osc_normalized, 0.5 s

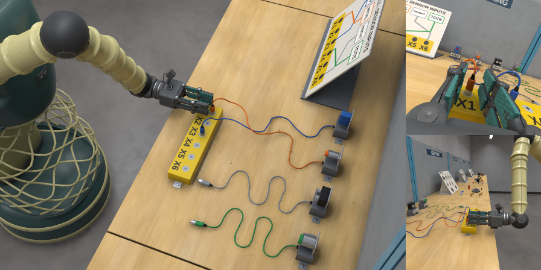R 757 90 75, 100 3 2, 3 -100 0, 31. Camera 1155 -894 1373, -22 54 -81, 92 39 0

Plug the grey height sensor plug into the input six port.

[-0.141, -0.122, 0.167, -0.019, 0.618, -0.013, 0.44]
